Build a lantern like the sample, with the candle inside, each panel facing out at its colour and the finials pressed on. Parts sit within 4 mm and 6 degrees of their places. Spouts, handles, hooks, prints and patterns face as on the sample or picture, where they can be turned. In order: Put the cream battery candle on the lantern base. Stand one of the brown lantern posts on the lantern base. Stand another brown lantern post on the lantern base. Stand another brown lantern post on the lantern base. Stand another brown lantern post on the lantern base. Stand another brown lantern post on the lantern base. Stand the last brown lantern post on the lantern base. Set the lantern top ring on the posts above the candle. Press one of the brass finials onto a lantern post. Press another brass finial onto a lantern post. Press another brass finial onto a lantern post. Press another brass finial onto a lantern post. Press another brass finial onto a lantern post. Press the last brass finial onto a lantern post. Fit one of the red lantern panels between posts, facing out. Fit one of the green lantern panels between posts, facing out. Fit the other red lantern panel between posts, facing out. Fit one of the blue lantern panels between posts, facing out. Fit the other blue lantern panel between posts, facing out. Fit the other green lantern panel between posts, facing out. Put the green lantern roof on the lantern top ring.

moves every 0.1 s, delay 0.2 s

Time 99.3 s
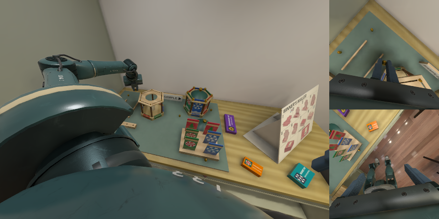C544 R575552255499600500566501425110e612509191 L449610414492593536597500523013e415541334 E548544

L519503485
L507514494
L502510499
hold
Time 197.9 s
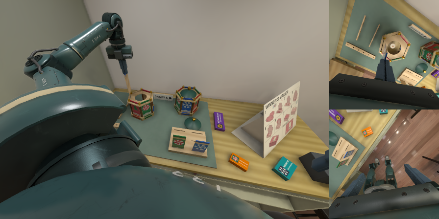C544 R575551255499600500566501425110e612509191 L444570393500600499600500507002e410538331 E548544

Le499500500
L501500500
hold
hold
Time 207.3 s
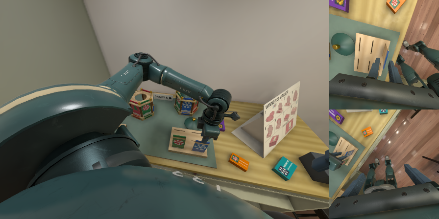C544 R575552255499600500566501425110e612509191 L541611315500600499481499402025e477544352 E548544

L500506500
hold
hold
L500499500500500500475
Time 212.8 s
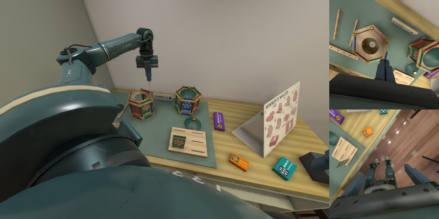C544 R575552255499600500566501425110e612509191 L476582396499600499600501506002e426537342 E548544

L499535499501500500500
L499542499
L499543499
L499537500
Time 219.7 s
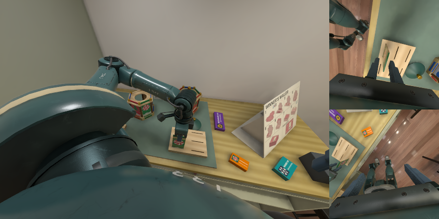C544 R575552255499600500566501425110e612509191 L515614319500600499518501598028e449546351 E548544

hold
L500500500500500500472
hold
hold
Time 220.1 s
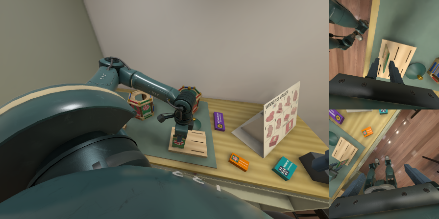C544 R575552255499600500566501425110e612509191 L515615319500600499518501598027e449547351 E548544

hold
hold
hold
hold
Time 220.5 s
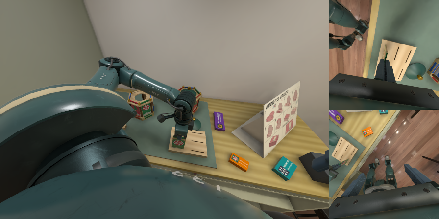C544 R575552255499600500566501425110e612509191 L515615319500600499518501598002e449547351 E548544

hold
L500488500
L500473500500499500500
L499457502500494500500
L496447506500487500500e491478499
L490447513500474500500
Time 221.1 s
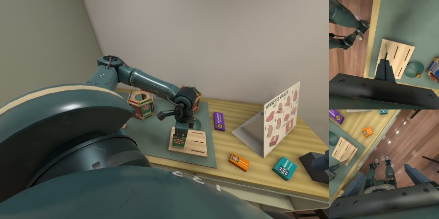C544 R575552255499600500566501425110e612509191 L515610319500600499518501598002e448545351 E548544

L485454520500462500500
L480466526499457500500
L478476530499456500500
L476484533500455501500
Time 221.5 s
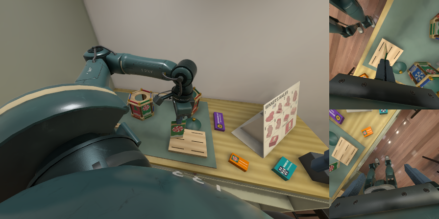C544 R575552255499600500566501425110e612509191 L511587326501600500474500597002e437537348 E548544

L475488535501454501500
L474492535500455500500
L473493536500455500500
L474494535500455500500
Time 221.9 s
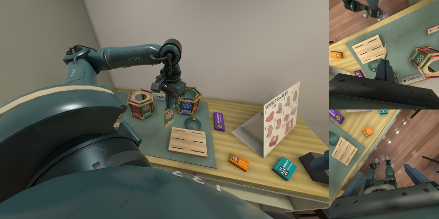C544 R575552255499600500566501425110e612509191 L502581338500600500426500567002e428537344 E548544

L474493535501455501500
L474493535501455501500
L474493535501455500500
L474494535500455500500
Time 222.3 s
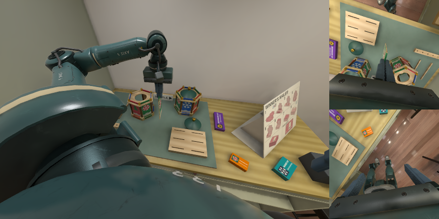C544 R575552255499600500566501425110e612509191 L491578353500600500400500506002e419538338 E548544

L474493534500455500500
L474493534500455501500
L474493534501455501500
L474494535501455500500
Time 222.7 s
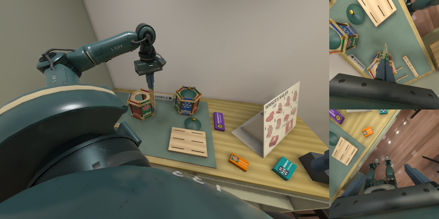C544 R575552255499600500566501425110e612509191 L479575369500600500423500436002e415538335 E548544

L474494535500455500500
L475493534500455500500
L475493534500455501500
L474494536500455501500
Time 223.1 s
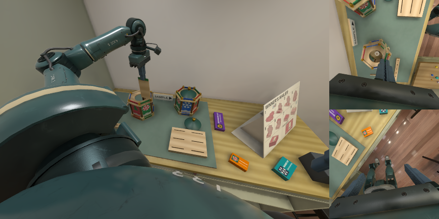C544 R575552255499600501566501425110e612509191 L469572383499600500471500404002e416538335 E548544

L472496538500457500500
Re500501500 L470502540500466500500e515495510
L471509539501476501500
L480515527501488501500
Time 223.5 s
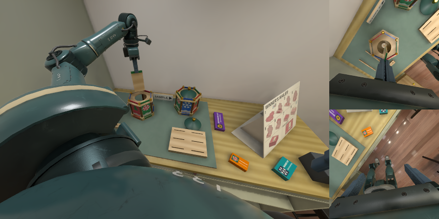C544 R575552255499600501566501425110e612509191 L458569398499600499535499406002e420537339 E548544

L492519512
L498513503501500500500
hold
hold
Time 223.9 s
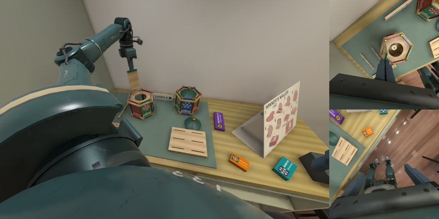C544 R575552255499600500566501425110e612509191 L449575409499600498555499417002e425536342 E548544

hold
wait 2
L501505500
L501511500501501500500
L500514500
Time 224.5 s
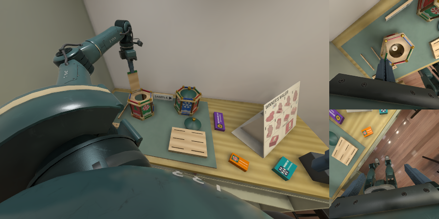C544 R575552255499600500566501425110e612509191 L449576409499600499555500417002e425537342 E548544

L500513500
L500508500
hold
hold
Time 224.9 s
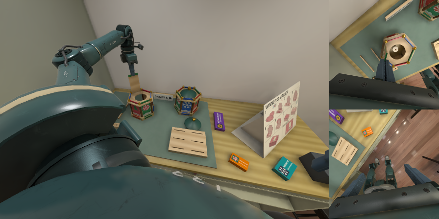C544 R575552255499600500566501425110e612509191 L450581409499600500555500416002e423538341 E548544

hold
L500511500
L500523501
L499535501
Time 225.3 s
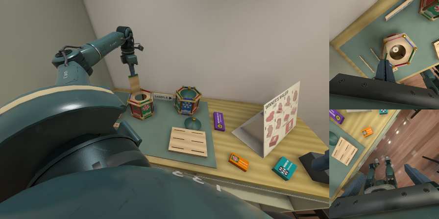C544 R575552255499600500566501425110e612509191 L450582409499600500555500416002e423538341 E548544

L499542501500499500500
L499542500
L500537500
L500526500
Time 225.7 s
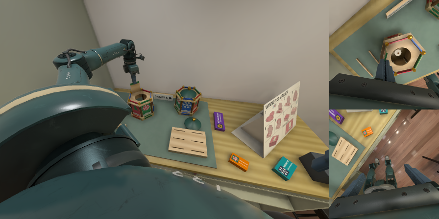C544 R575552255499600500566501425110e612509191 L449598410499600499555500417002e423540341 E548544

L500517500
L500508500
L500502500499500500500
hold
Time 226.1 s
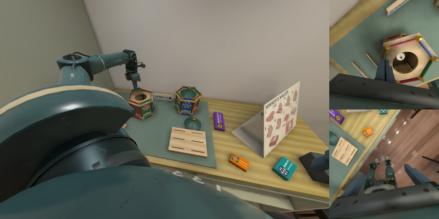C544 R575552255499600500566501425110e612509191 L449608410499600499555500417002e424542341 E548544

hold
hold
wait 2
L501501499501500499500
L500503499
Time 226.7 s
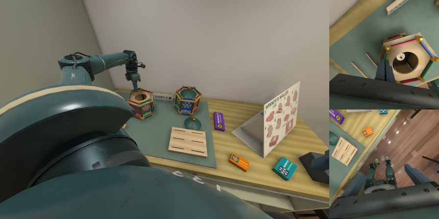C544 R575552255499600500566501425110e612509191 L449608410499600498555499417002e424542341 E548544

L499505499
L499505499
L500505500
L500505500
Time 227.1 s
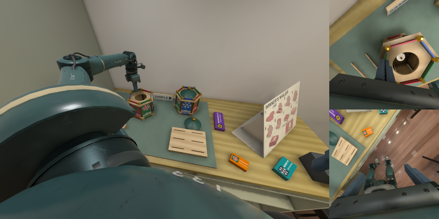C544 R575552255499600500566501425110e612509191 L449609409500600499555499417002e423542341 E548544

L500505500
L500504500
hold
hold
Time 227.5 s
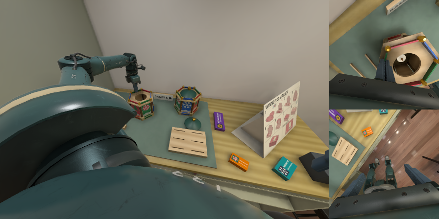C544 R575552255499600500566501425110e612509191 L449611409500600499556500417002e424542341 E548544

hold
L500500500
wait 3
L500500500500500500513
hold
hold
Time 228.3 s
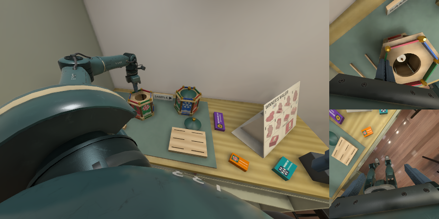C544 R575552255499600500566501425110e612509191 L449611409500600499556499417002e424542341 E548544

hold
hold
hold
L500496500500500500527
